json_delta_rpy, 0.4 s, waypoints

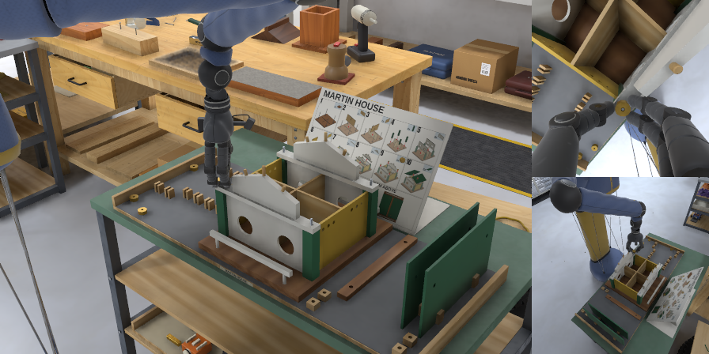R 616 -195 195, -1 -1 -100, -79 -62 1, 18, tips 0 -20 177, 15 21 178, -15 21 178. Base. Camera -241 -1313 968, 58 65 -49, 73 -68 -3

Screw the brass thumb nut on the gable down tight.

{"arm": {"position": {"x": 1.3, "y": -3.0, "z": 0.5}, "rotation": {"roll": 0.0, "pitch": -0.3, "yaw": -36.8}, "grip": 0.00, "thumb": {"thumb_x": 0.0, "thumb_y": 9.9, "thumb_z": -4.4}, "index": {"index_x": 0.0, "index_y": -9.2, "index_z": -3.3}, "middle": {"middle_x": 0.0, "middle_y": -8.7, "middle_z": -3.1}}}
